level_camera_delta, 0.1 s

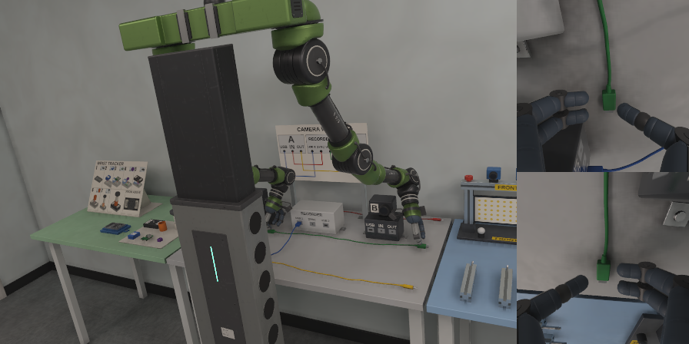R 483 803 1458, 17 98 -12, 35 6 94, 32, tips 0 -25 130, 12 24 131, -12 24 130. L -54 804 1757, -17 98 11, -60 -1 -80, 32, tips 0 25 130, 12 -24 130, -12 -23 130. Base. Camera 1576, -4 29 95, 99 15 0

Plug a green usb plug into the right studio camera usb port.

R496517502500500500500t500500500i500500500m500500500 L497514493497499503501t500500500i500500500m500500500 B500500500
